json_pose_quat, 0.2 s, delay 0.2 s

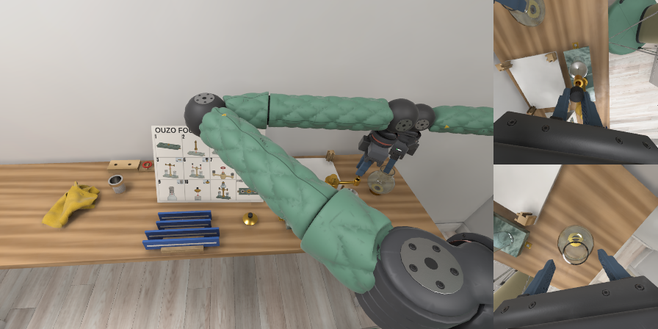R 644 -31 161, 0 0 -100, 80 -60 0, 80. L 509 149 251, 4 13 -99, -96 29 0, 22. Base. Camera -90 486 816, 72 3 -69, 7 -100 2
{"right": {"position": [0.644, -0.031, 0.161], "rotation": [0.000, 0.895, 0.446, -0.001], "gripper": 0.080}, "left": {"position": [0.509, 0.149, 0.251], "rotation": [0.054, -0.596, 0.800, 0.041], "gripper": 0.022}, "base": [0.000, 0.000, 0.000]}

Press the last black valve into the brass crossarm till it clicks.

{"right": {"position": [0.644, -0.031, 0.160]}, "left": {"position": [0.507, 0.148, 0.242], "gripper": 0.012}}
